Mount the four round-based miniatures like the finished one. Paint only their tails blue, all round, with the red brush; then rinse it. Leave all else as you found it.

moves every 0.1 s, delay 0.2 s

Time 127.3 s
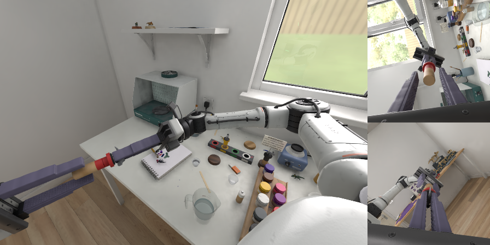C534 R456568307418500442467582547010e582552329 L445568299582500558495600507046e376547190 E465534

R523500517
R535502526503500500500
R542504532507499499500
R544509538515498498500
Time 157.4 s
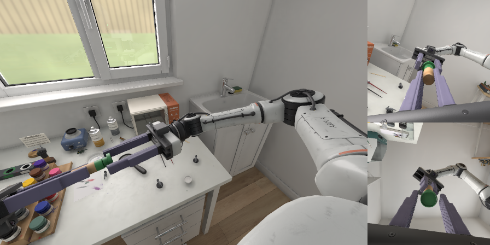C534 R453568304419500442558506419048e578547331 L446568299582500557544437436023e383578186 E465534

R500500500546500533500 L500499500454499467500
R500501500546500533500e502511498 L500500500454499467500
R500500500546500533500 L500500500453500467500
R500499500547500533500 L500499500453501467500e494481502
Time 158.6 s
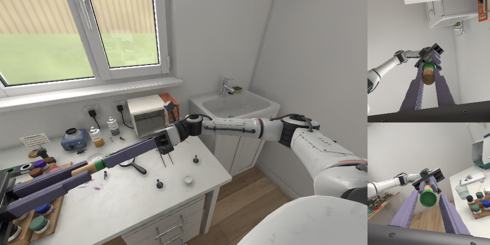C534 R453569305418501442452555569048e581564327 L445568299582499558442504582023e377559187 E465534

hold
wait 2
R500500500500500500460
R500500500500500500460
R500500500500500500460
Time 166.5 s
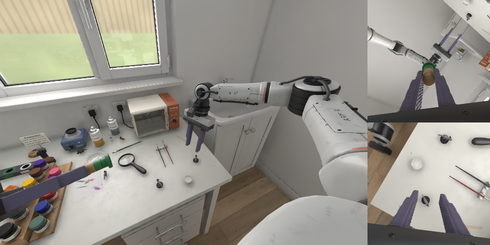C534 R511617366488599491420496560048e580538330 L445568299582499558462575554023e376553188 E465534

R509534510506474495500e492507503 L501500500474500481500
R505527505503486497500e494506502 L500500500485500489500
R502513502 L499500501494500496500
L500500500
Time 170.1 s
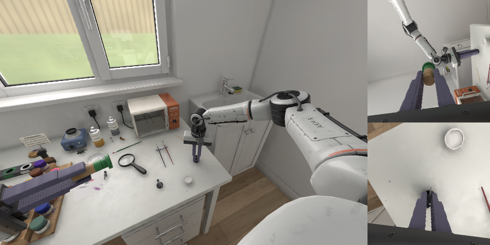C534 R516643372500600500401500513010e573547333 L445569299582500558495600507023e376547189 E465534

R476452471486500518500
R468457462482500524500
R465459458481500527500e519501491
R464458457480500528500
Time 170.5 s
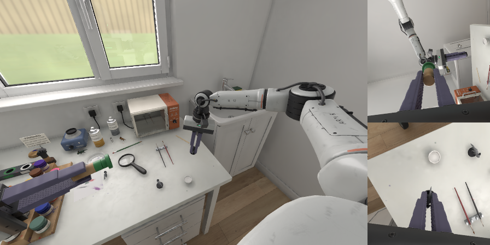C534 R509622365483598489402485514010e581542330 L445569299582500558495600507023e376547189 E465534

R464456458480500528500
R465456458480500528500
R465456459480500528500
R466455459480500528500
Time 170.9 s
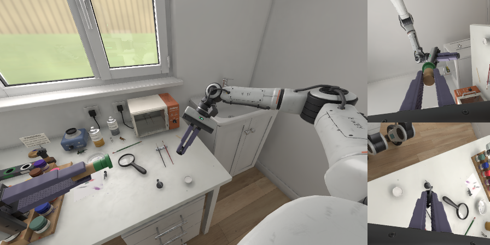C534 R494603346447576463415452523010e590543326 L445569299582500558495600507023e376547189 E465534

R468454460480500528500
R469455461481500527500e500512499
R468462464484500523500e493512503
R466470466487500518500e488512506
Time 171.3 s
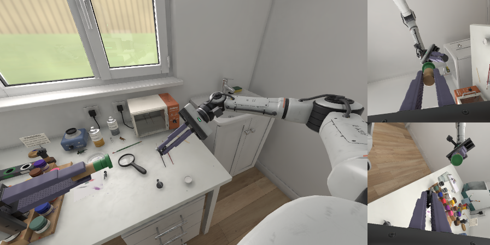C534 R479583328423535446440431541010e593549324 L445569299582500558495600507023e376547189 E465534

R468482471492500511500
R473492478496500505500
R484497488
R495499496
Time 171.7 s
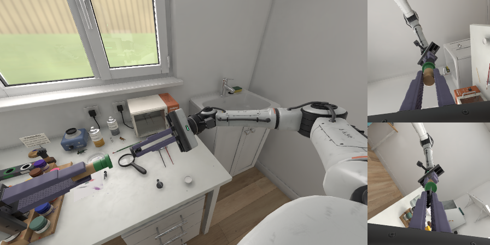C534 R465569313418502443460426554010e589553326 L445569299582500558495600507023e376547189 E465534

hold
hold
R492501496
R484501492
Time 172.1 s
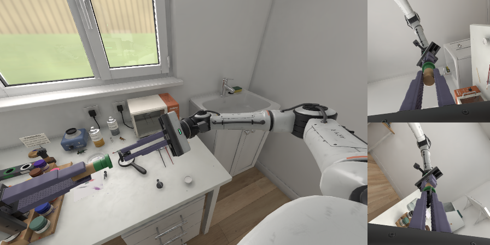C534 R461569310418500443461427556010e586555327 L445569299582500558495600507023e376547189 E465534

R485501492
R490500493
R492500494
R492500494
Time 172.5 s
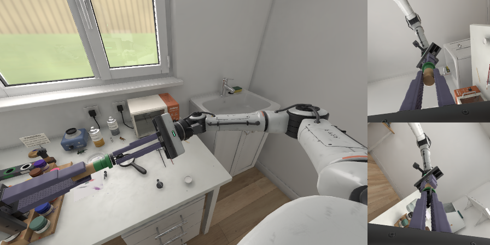C534 R456569307418500442461427555010e583556328 L445569299582500558495600507023e376547189 E465534

R493500494
hold
R496499495500500501500
hold
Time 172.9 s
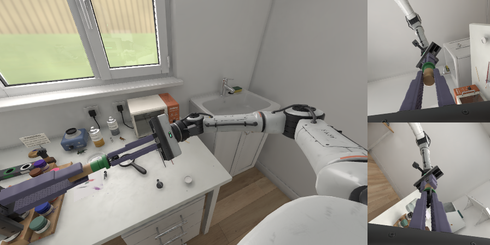C534 R454569306418500443461427556010e582557329 L443569299581500558495600507023e376547188 E465534

hold
R503499500
R509499503
R508499504
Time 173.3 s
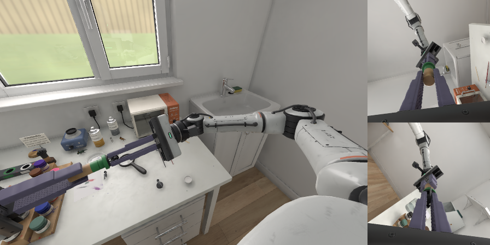C534 R454569306417500444462426556010e582557329 L443569299581500558494600507023e376547188 E465534

hold
hold
hold
B500500505
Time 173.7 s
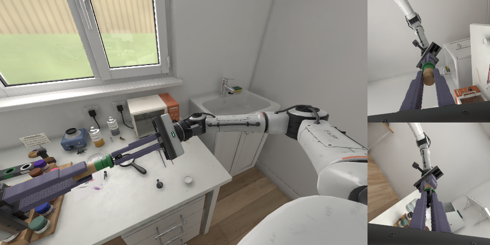C534 R456569307418500443462426556010e583557328 L445569299581500558494600507023e376547189 E465534

B500500515
B500500526
R501500501 B500500536
R501500501500499500500 L497500498 B500500544
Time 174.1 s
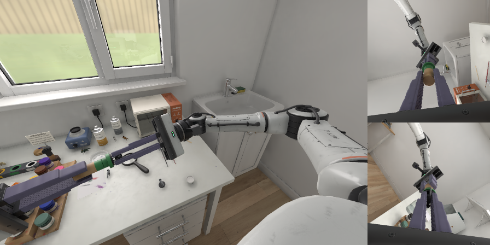C534 R456569307418500443462426556010e584557327 L445569299581500558494600507023e375547191 E465534

B500500553
B500500560
R501500502 B500500566
R501500502 B500500571
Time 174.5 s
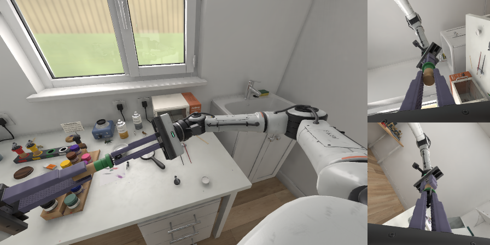C534 R456569307418500443461426556010e586557326 L445569299581500558495600507023e375547192 E465534

B500500575
B500500578
R501500501 B500500579
B500500577
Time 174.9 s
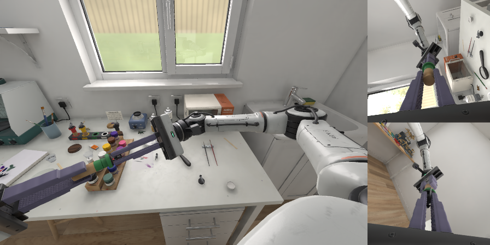C534 R456569307418500442461427556010e586557326 L445569299581500558495600507023e375547193 E465534

B500500575
B500500572
B500500567
B500500561
